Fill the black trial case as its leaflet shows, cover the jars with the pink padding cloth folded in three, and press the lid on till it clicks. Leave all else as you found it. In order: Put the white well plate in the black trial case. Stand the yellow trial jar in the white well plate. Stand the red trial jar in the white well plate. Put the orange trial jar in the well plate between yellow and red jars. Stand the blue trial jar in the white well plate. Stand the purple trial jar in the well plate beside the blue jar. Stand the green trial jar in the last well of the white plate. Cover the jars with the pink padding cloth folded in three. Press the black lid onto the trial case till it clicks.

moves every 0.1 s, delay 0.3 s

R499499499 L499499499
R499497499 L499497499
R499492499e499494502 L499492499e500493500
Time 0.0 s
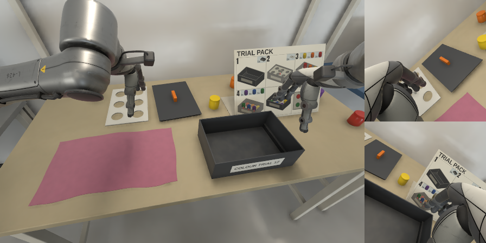C544 R570570333500600500498500600104t509490633i525612635m507613635r489613631e648541273 L468571348500600500502500400104t509510633i525388635m506387635r489387631e384549313 E499544

R500485499e500487501 L499485499e500487500
R500478498e500480501 L499478498e500480500
R499473498e499477503 L499473498e501476501
R499470498e499476504 L499470498e501474501
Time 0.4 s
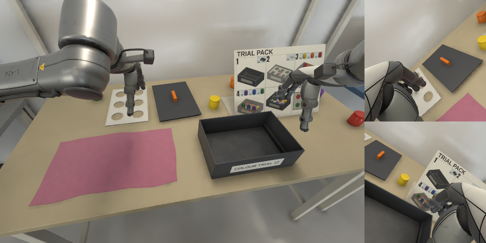C544 R570569333500600500498500600104t509490633i525612635m507613635r489613631e648541273 L468570348500600500502500400104t509510633i525388635m506387635r489387631e384548313 E499544

R499471499e499476503 L499472499e501475501
R499474499e499477502 L500475499e501476501
R499478499e499480502 L500479499e500480500
R499481499e499483502 L499481499e500483500
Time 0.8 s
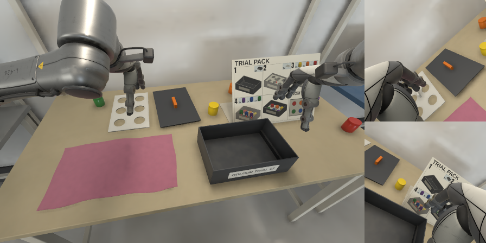C544 R570568333500600500498500600104t509490633i525612635m507613635r489613631e648541273 L468569348500600500502500400104t509510633i525388635m506387635r489387631e384548314 E499544

R499484499e500486502 L499483499e500485500
R499480499e500483502 L499480499e500482500
R499479498e500481502 L499479498e500481500
R499477498e499479502 L499478498e500479500
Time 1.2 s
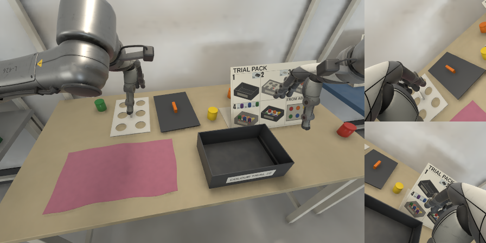C544 R570568333500600500498500600104t509490633i525612635m507613635r489613631e648540273 L468569348500600500502500400104t509510633i525388635m506387635r489387631e384548314 E499544

R499479498e499481502 L499479498e500481500
R500481499e500483502 L499482499e500483500
R500487499e500486501 L499488499e500487500
R499494499
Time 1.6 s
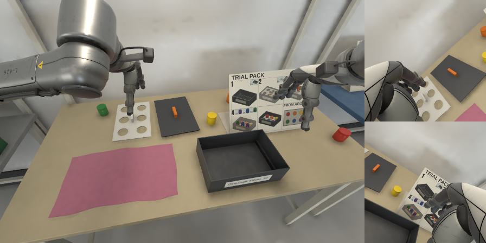C544 R570568333500600500498500600104t509490633i525612635m507613635r489613631e648540273 L468569348500600500502500400104t509510633i525388635m506387635r489387631e384548314 E499544

L499499499
hold
hold
hold
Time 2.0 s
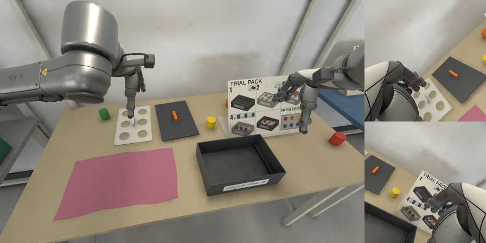C544 R570571333500600500498500600104t509490633i525612635m507613635r489613631e648542273 L468572348500600500502500400104t509510633i525388635m506387635r489387631e384550313 E499544

B502500498
B510499490
B522498479
B533497469
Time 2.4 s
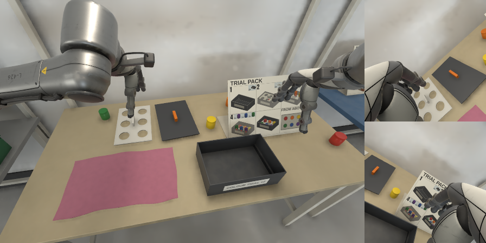C544 R570570333500600500498500600104t509490633i525612635m507613635r489613631e648542273 L468571348500600500502500400104t509510633i525388635m506387635r489387631e384550313 E499544

B536496465
B532496468
B521498479
hold
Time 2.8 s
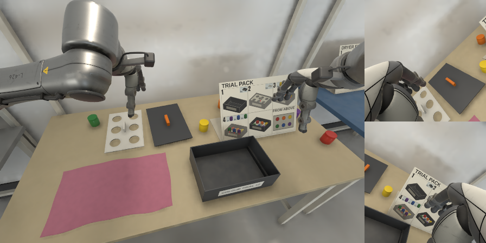C544 R570570334500600500498500600104t509490633i525612635m507613635r489613631e648542274 L468572349500600500502500400104t509510633i525388635m506387635r489387631e384550314 E499544

hold
hold
hold
hold
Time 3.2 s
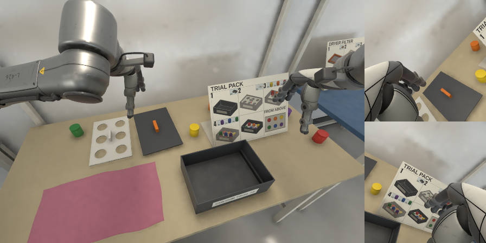C544 R570570332500600500498500600104t509490633i525612635m507613635r489613631e647541272 L468571347500600500502500400104t509510633i525388635m506387635r489387631e383549312 E499544

hold
L500499499
hold
hold
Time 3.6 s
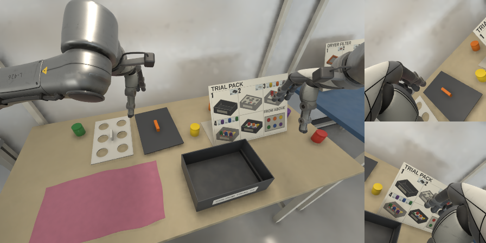C544 R570571333500600500498500600104t509490633i525612635m507613635r489613631e648542273 L468572348500600499502499400104t509510633i525388635m506387635r489387631e384550313 E499544

hold
hold
Lr500501500
Lr499519501
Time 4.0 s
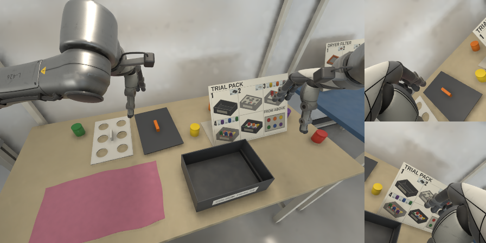C544 R570570333500600500498500600104t509490633i525612635m507613635r489613631e648542273 L468571348500600500502500400104t509510633i525388635m506387635r489387631e384550314 E499544

Li501500500r499551488
Lr500565456
Lr501544447
Lr502515461
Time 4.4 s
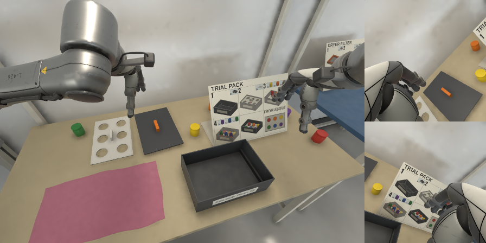C544 R570570333500600500498500600104t509490633i525612635m507613635r489613631e648542273 L468571348500600500502500400104t509510633i525388635m506387635r488413630e384550313 E499544

hold
Lr501500493
R500499500 L498500499t500497501i500502501m500501500r500499495
R504499508 L492509504500504500500t501493501i500505501m500505500e488501491
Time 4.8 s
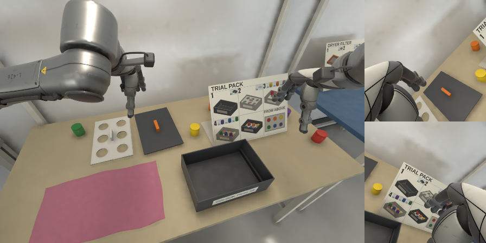C544 R570570333500600500498500600104t509490633i525612635m507613635r489613631e648542273 L468571348500600500502500400104t509510633i526388635m506387635r489457576e384550313 E499544

R509499519 L483521511500509500500t501491500i500509500m500508500e476509480
R513499529 L475531517500513500500t502490500i500508499m500510500
R515499535 L470537520500516499500t502491500m500510500
R515501535 L469541520500517499500t502490500i500505499m500511500
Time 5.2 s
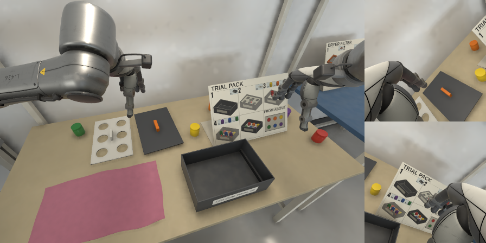C544 R572570337500600500498500600104t509490633i525612635m507613635r489613631e647543274 L465575351499600499496499400093t510503634i526395637m506392635r490456571e379550310 E499544

R514499532 L469539521501518499500t502490500i500508500m500511500
R509499519 L471537520501519499500t502490500i500510500m500511500
R504499507 L471537519501519499500t502490500i500510500m500510500
L472536518501519500500t502490500i500510500m500510500
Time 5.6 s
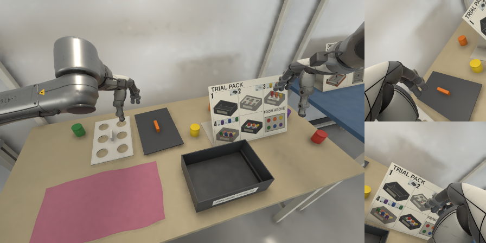C544 R579571351500600499498501600104t509490633i525612635m507613635r489613631e647546276 L454591359499600499473499404069t512490634i526404635m506406635r489456571e368560297 E499544

L472535518501519500500t501491500i500511500m500510500
L473535519501519499500t501491500i500511500m500510500
L472535520501518499500t500498500i500506500m500505500
L472535519501518499500t500498500i500504500m500504500
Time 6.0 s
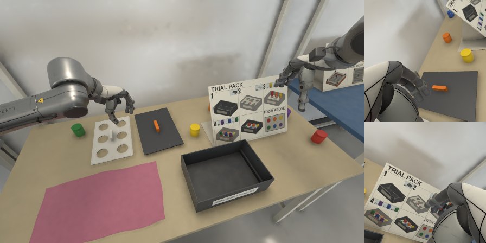C544 R580571353500600500498500600104t509490633i525612635m507613635r489613631e647546277 L443606367499600499448499415043t514478634i526417635m506420635r489456571e362565289 E499544

L473535519501518500500i500501500m500501500
L473535519501519500500t501488497i499506499m500506498r500500498
L473535519501519500500t500499500i500502500m501500500r499500500
L472536520501518500500t500496500i500502500m500502500
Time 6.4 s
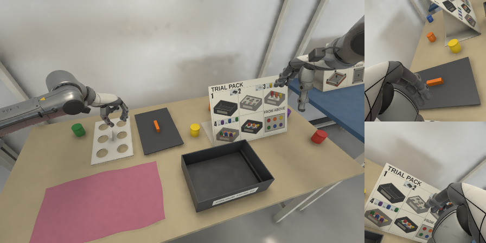C544 R580571353500600500498500600104t509490633i525612635m507613635r489613631e647546277 L432621375500600499428499431032t514474634i526425635m506426635r489456571e362567287 E499544

L472537521500518500500t500488497i500506499m500506498r500500498
L472537521500518500500t500502500i500499500m500499500r501500500
L473535520501516501500t499506501i500498501m500496501
L476530516501513501500r500500502
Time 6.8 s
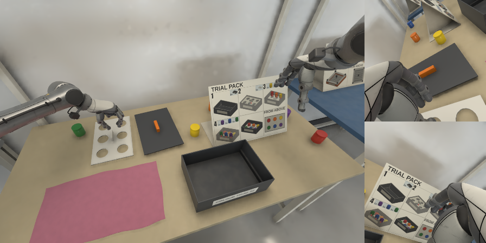C544 R580571353500600500498500600104t509490633i525612635m507613635r489613631e647546277 L421637384501600499412500452019t516466633i525429635m507431634r489456570e368573293 E499544

L481523512501510501500
L490513507501506501500
L496504502
hold
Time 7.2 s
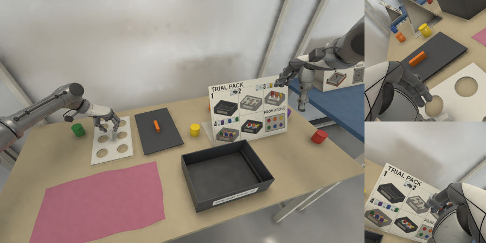C544 R580571353500600500498500600104t509490633i525612635m507613635r489613631e647546276 L411650391501600500405501470028t515471634i525427636m507427635r489456571e379580302 E499544

hold
hold
hold
hold
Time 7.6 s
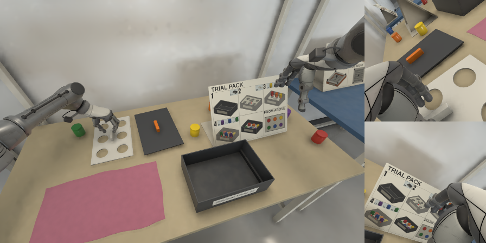C544 R580571353500600500498500600104t509490633i525612635m507613635r489613631e647546277 L410651392500600500404500472028t515472634i525427636m507427635r489456571e381580304 E499544

R499498498 L500498498
hold
hold
hold
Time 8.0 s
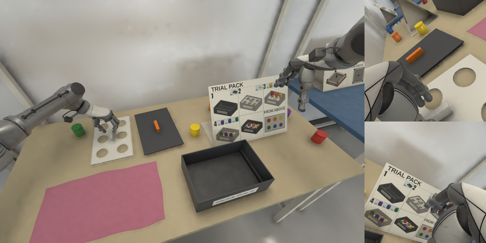C544 R580571353500600500498500600104t509490633i525612635m507613635r489613631e647546277 L410651392500600500404500472028t515472634i525427636m507427635r489456571e380580303 E499544

hold
L502507499t500497500i500504499m500503500
L503515498499500500500t501496500i500506499m500505500
L503518498t501496500i500505500m500505500
L501515498t501497500i500503500m500505500
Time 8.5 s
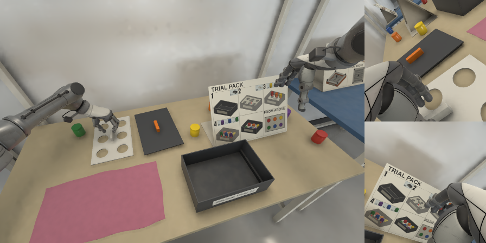C544 R580571353500600500498500600104t509490633i525612635m507613635r489613631e647546277 L410651392500600500404500472028t515471634i525427636m507427635r489456571e381581303 E499544

L500512498t500497500i500504500m500505500
R500499498 L499508498t500497500i500504500m500505500
L500504499t500497500i500504500m500505500
Lt500497500i500504500m500505500
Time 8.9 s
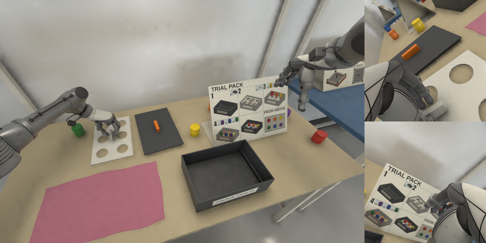C544 R580571353500600500498500600104t509490633i525612635m507613635r489613631e647546277 L411658392500600499404500472017t516467634i525433635m507433635r489456571e384584304 E499544

Lt500497500i500505500m500500499
Lt501497500i500505500m500499499
Lt500498499i500501499m500502499
Lt501492498i499503498m500506499r500500498
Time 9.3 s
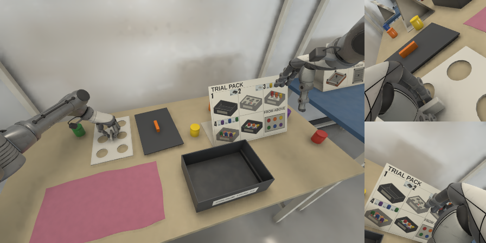C544 R580571353500600500498500600104t509490633i525612635m507613635r489613631e647546277 L411660392500600499404500472008t516463634i526439635m507439636r489456571e385585305 E499544

Lt501486495i498507497m500508497r500500497
L500497498t501484495i498508497m499508497r500500497
L501490498500499500500t501484495r500500497
L502481498t501484495m499508497r500500497
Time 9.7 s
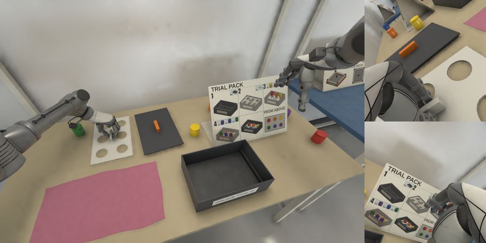C544 R580571353500600500498500600104t509490633i525612635m507613635r489613631e647546277 L411660392500600499404500472006t516462634i526440635m507440635r489456570e385585305 E499544

L509473496501496500500t501485494r500500497e484486494
L516470492500493500500t501485494r500500497e480486489
L524472488500491500500t501485495m500508496r500499497e480488486
L527478487500491500500t501485495r500499497
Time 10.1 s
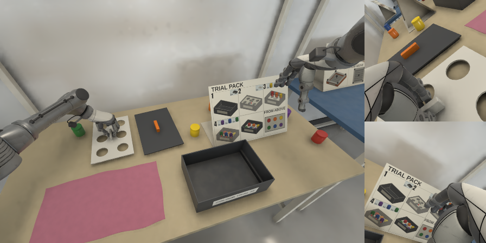C544 R580571353500600500498500600104t509490633i525612635m507613635r489613631e647546276 L412655392500600499404500471005t517461634i525440635m506440635r489456566e380582302 E499544

L519487490500494499500t501485495r500499497
Lt501485495r500499498
Lt501485495r500499499
Lt501485495r500498499
